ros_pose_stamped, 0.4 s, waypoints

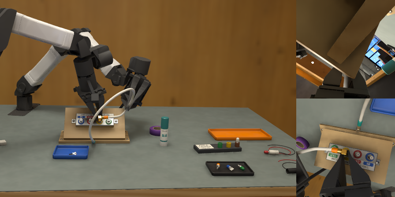R 432 -27 903, 16 27 -95, -86 -44 -27, 12. L 526 -23 939, 1 -100 -6, 90 4 -44, 6. Camera 636 -1193 1255, -4 97 -23, 100 5 5
right_pose: {position: {x: 0.4316, y: -0.0270, z: 0.9032}, orientation: {x: -0.848, y: 0.506, z: 0.001, w: 0.158}}
right_gripper: {position: 0.0116}
left_pose: {position: {x: 0.5257, y: -0.0228, z: 0.9394}, orientation: {x: 0.382, y: 0.621, z: -0.578, w: 0.367}}
left_gripper: {position: 0.0065}

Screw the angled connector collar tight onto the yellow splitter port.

right_pose: {position: {x: 0.4352, y: -0.0245, z: 0.9043}, orientation: {x: -0.773, y: 0.626, z: 0.074, w: 0.076}}
right_gripper: {position: 0.0266}
left_pose: {position: {x: 0.5252, y: -0.0230, z: 0.9393}, orientation: {x: 0.382, y: 0.621, z: -0.578, w: 0.366}}
left_gripper: {position: 0.0050}
